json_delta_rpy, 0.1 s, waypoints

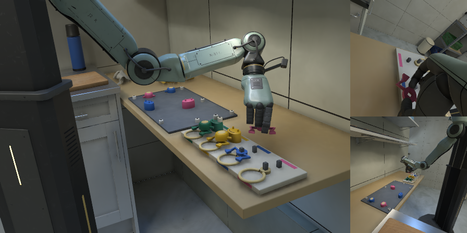R 201 -569 65, 2 1 -100, -99 -17 -2, 14, tips 23 34 129, 23 79 131, 8 54 76, -13 52 68. Base. Camera -778 -619 493, 89 29 -36, 28 -96 -8

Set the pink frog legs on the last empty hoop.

{"arm": {"position": {"x": -57.8, "y": -12.2, "z": -0.2}, "rotation": {"roll": -0.4, "pitch": 0.3, "yaw": -15.5}, "grip": 0.00, "thumb": {"thumb_x": 0.6, "thumb_y": 9.7, "thumb_z": -3.6}, "index": {"index_x": 2.1, "index_y": -9.8, "index_z": -3.8}, "middle": {"middle_x": 0.0, "middle_y": -0.2, "middle_z": 0.2}, "ring": {"ring_x": 0.0, "ring_y": 0.1, "ring_z": 0.0}}, "base": {"forward": -1.1, "left": 0.0, "turn_left": 0.0}}
